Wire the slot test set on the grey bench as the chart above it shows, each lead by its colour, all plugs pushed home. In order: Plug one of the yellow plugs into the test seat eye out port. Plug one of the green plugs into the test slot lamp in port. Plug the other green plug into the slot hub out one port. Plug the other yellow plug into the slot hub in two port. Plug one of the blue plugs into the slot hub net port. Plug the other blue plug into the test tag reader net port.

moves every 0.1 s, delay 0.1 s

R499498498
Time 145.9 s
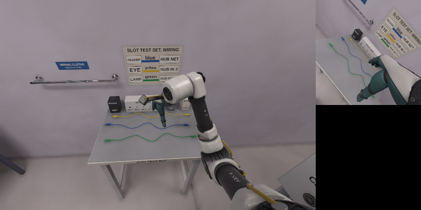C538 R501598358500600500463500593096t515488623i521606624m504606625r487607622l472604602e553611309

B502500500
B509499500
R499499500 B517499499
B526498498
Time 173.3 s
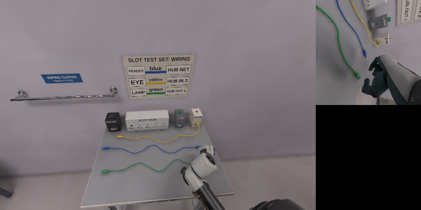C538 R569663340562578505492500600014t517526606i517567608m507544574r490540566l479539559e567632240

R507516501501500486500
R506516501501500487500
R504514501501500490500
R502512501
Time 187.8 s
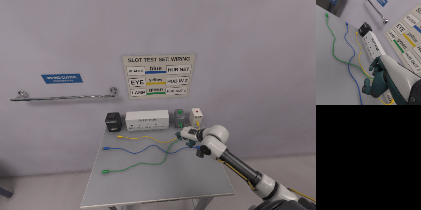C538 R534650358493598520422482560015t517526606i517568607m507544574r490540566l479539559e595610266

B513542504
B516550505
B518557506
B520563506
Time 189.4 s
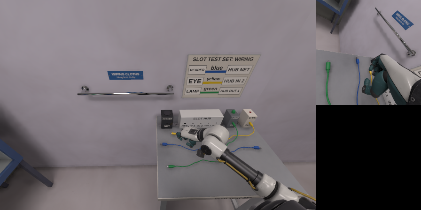C538 R536649358494598520422483560015t517526606i517568607m507544574r490540566l479539559e601609267

hold
hold
hold
hold
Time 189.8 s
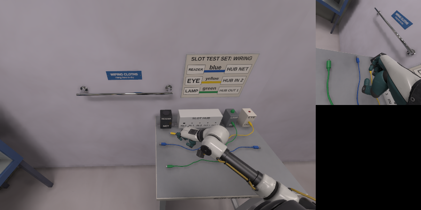C538 R535649358493598520422482560015t517526606i517568607m507544574r490540566l479539559e599609267

hold
hold
R498502496498504503500
R496505492495510506500
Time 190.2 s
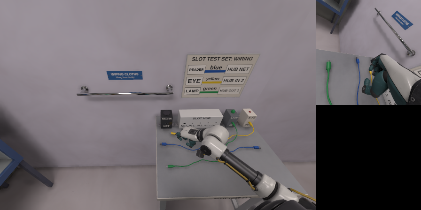C538 R535649358493598520422482560015t517526606i517568607m507544574r490540566l479539559e599609267

R494509487491516510500
R493512483488520513500
R493515480487523515500
R493516479487524515500
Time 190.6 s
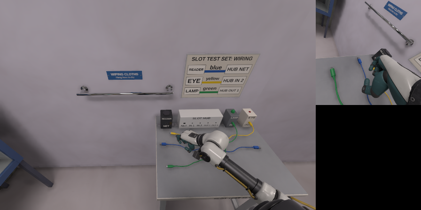C538 R533654352482598510441481579015t517526606i517568607m507544574r490540566l479539559e597613258

R493516479486525515500
R492516479486525515500
R493515480487524515500
R493515481488522514500
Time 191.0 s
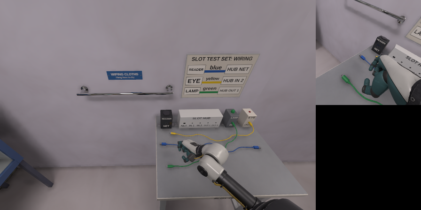C538 R530660344465594501471488595015t517526606i517568607m507544574r490540566l479539559e592618250

R495511486490516511500
R496508490493511507500
hold
R498501499499502501500
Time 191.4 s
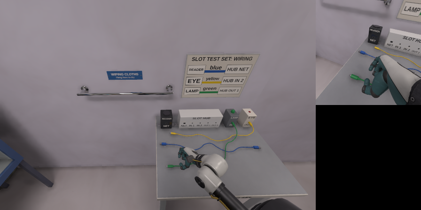C538 R528665338451587499496499600015t517526606i517568607m507544574r490540566l479539559e587621241

hold
hold
hold
R490504499
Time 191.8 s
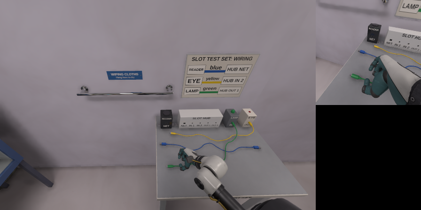C538 R528665337450586499498500600015t517526606i517568607m507544574r490540566l479539559e586622240

R481509498
R474514498
R474515499500499499500
R481515499
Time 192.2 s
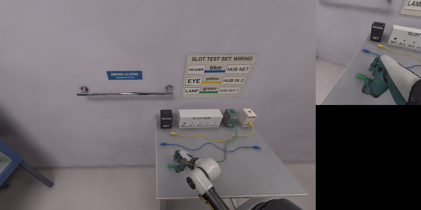C538 R520669337450586499498500600015t517526606i517568607m507544574r490540566l479539559e575628237

R490514499
R497513500
R499511500
R499507500
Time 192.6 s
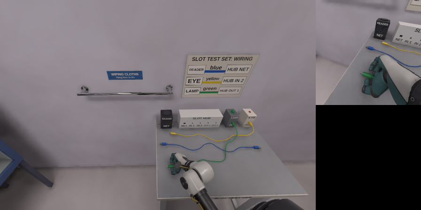C538 R517675336450587499497500600015t517526606i517568607m507544574r490540566l479539559e565632236

R499502500
hold
hold
Rt500505501i501496501
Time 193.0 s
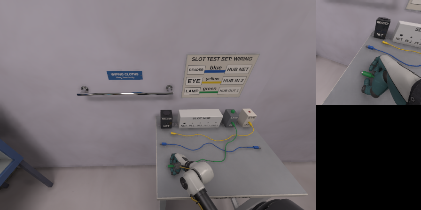C538 R517676337450587499497500600015t518526606i517568607m507544574r490540566l479539559e565632236

hold
Ri500495500
Ri500495500
R498502501i500495500
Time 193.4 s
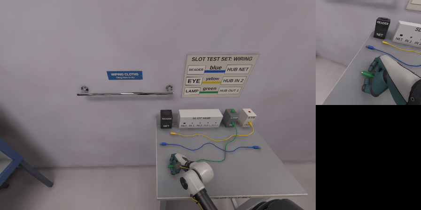C538 R517676337450587499497500600010t518529607i518563608m507544574r490540566l479539559e565632236

Rt499499500i501495500
Rt499498500i501495500
Ri500495500
Ri500495500
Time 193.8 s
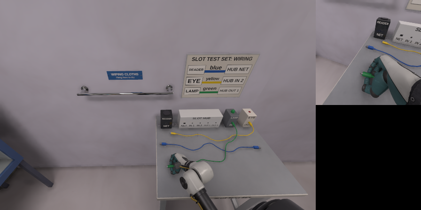C538 R517676337450587499497500600007t518528606i519557608m507544574r490540566l479539559e565632236

Ri500495500
Ri500499500
Rt500509497i501493495m500500499r500500499l500501499
Rt501517493i503486490m500500497r500500497l501500498
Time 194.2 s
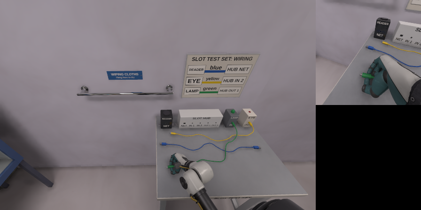C538 R517676337450587499497500600006t518528606i519554608m507544574r490540566l479539559e565632236

Rt502522490i504482487l501500497
R499499500t501520489i504481487m500500497r500500497l501500497
R499495500m500500497r500500497
R501486500m500500497r500500497l500500498
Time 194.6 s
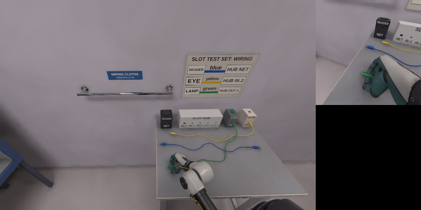C538 R517676337450587499497500600002t519533607i519555608m507544570r490540562l479539556e565632236

R504475501t501515491i504483489m500500497r500500497l500500498
R505475500t500510494i503487492m500500497l500501498
R503485500t500507495i503489493m500500497r500501497l500501498
Rm500500497l500501498
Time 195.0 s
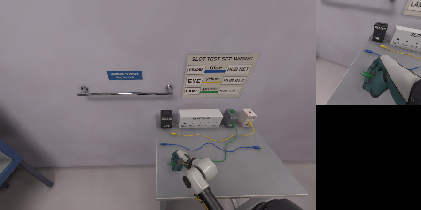C538 R519668337450587499497500600002t519533607i518555609m507544566r490540559l479540553e570630237

Rm500500497r500501498l500501498
hold
R500498501500501500500
R505492505500505500500m500501499r499501499l500501499
R512485510500511500500
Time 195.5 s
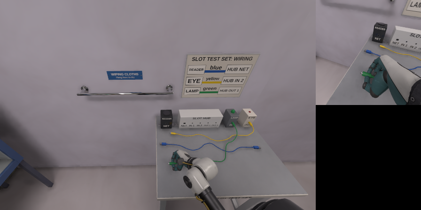C538 R519668337450587499498500600002t519533607i518555609m507544563r490541557l478541551e571630237

R522476516500518500500
R529471521500523500500
R536472526500527500500t499508495i503487492r500501500
R539478530500529500500t499510494i503486491
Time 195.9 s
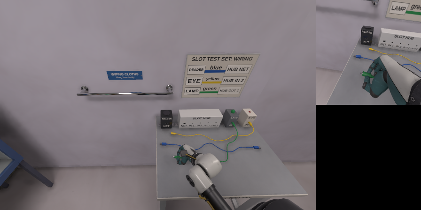C538 R528659343451587510520500598002t519533607i518555609m507545562r490542556l478542550e577628240

R542486532500529499500t500513492i504484489
R543493533500529499500t500515491i504482488
R544498534500529499500t501516490i505481486
R543499534500529500500t501518488i505479484
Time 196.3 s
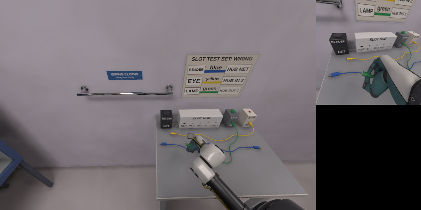C538 R545653356459587528556500583002t519533607i519555609m507545562r490543556l478542550e584624249

R543499534500529499500
R543500533500529499500
R544502534500529499500
R543506534500529499500
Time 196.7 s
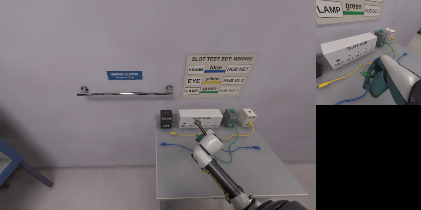C538 R565653372475586543587500550002t519533607i519555609m507545562r490543556l478542550e581625265

R542512533500529499500
R539517531500528500500t501520487i505478484
R530518527500522500500
R520516523500516499500
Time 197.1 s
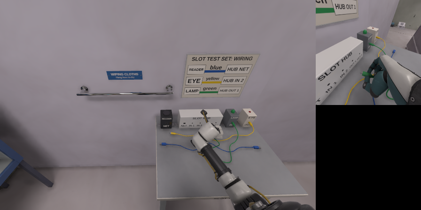C538 R583659386493586550599501513002t519533607i519555609m507545562r490543556l478542550e571625280

R510513519500509499500
R502510516
R499505510
R499501505t501517490i504480487r500501499
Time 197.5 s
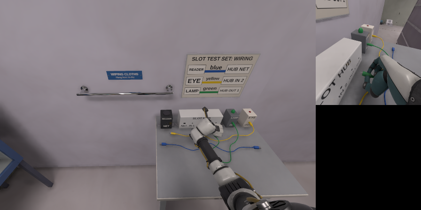C538 R587664393499586550600500503002t519534607i519555609m507545562r490543556l478542550e565624287

R499499501t500512493i503484491m500500499
Rt500510494i503486492
hold
Rm500500501
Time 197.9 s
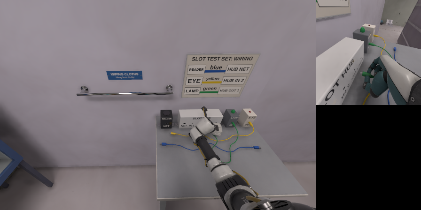C538 R587664394499587550600500503002t519533607i518555610m507545562r490543555l478542550e564623288

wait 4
R500498498
hold
hold
hold
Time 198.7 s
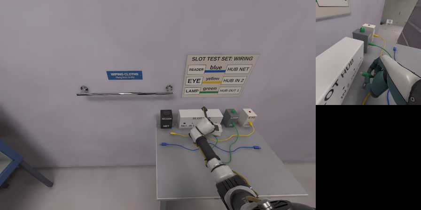C538 R587664394499587550600500503002t519533607i518555610m507545563r490543555l478542550e564624288

R500497503499503500500
R500496506498505500500
R498495508498504500500
R499497506499503500500
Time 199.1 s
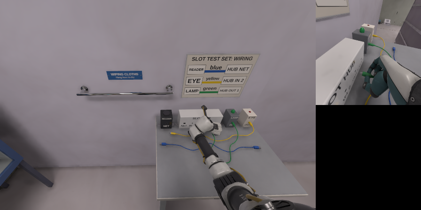C538 R587664396501587549600500498002t519533607i518555610m507545563r490543555l478542550e562623291

R499497506
R499498506500500500500
R499497506
R500498505
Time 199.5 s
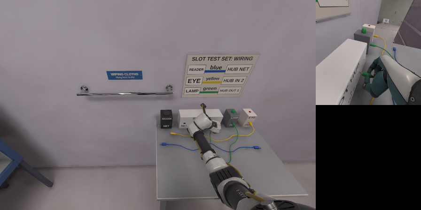C538 R587664399501588548600500497002t519533607i518555610m507545563r490543555l478542550e560621295

hold
R499498501t500511494i503485491
Rt501513492i504483489
Rt501515491i504482488
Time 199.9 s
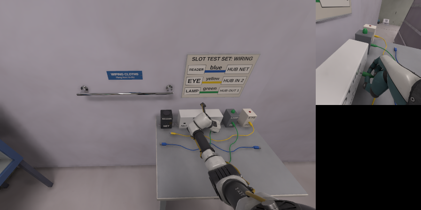C538 R587664400501588548600500497002t518533607i519555610m507545563r490543555l478542550e559620297

Rt501517489i504480486
R499498501t502520487i505478483
R499497504t502521487i505477483
R499497506
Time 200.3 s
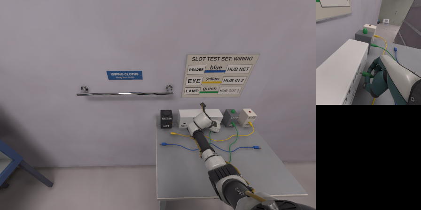C538 R587664401501588548600500497002t518533607i519555609m507545563r490543555l478542550e558620297

R498497508
R498497509
R498497510
R498497510
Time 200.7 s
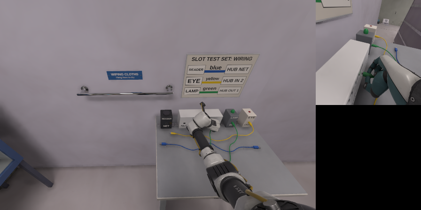C538 R587663402502588547600500497002t517533607i519555609m507545563r490543555l478542550e557619300

hold
R498497504
R498497502
R498497501
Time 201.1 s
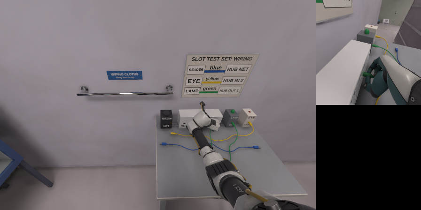C538 R587663403501588548600500497002t517533607i519555609m507545563r490543555l478542550e557618301

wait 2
R499498501t503517490i504482488
Rt501506497i501493497
Rt500499500i500501500
R499498501t500497500i500503500
Rt500495500i500504499
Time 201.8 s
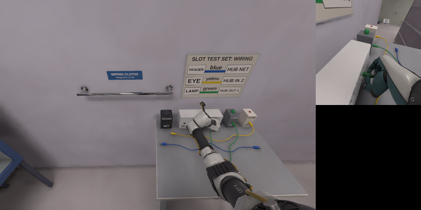C538 R587663403501588548600500497003t517533607i518556610m507545563r490543555l478542550e557619299

R500497499t499489500i498514498m500499505r500498504l501498502
R499490495t500492500m500498507r500499503l501498505
R499482489t500498499i499507499m499498508r500498506l501497505
R500478482t501503499i500500499m499500506l500499505
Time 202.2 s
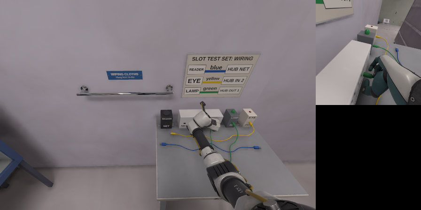C538 R587662402501588548600500497019t516523607i517569608m507544567r490542558l479540553e558619298

R499478476500499500500i500498500
R489483473500493500500m500501502r500500502l500501503
R475490474500486500500i500499500r500500502l501500502
R461500482500478500500m500500501r500500502
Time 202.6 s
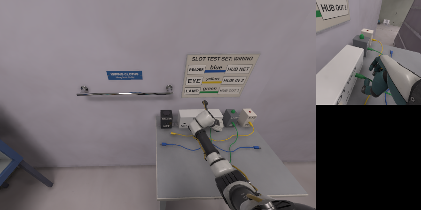C538 R586655394500588548600500500016t517526606i517569608m506544573r490541563l478539558e565622290

R451507492500472500500r500500502
R447511497500469501500r500500502l500500501
R447512498501469501500
R447512498501469501500
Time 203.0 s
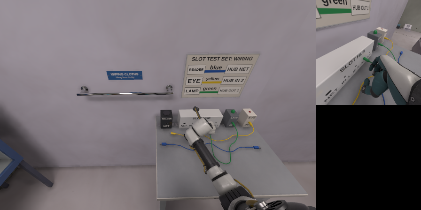C538 R567657389483588545594500535015t517526606i517569608m506544574r490541565l479539559e565627280

R447512499501469501500
R449510499501470501500
R453510499501473501500
R464507499501479501500
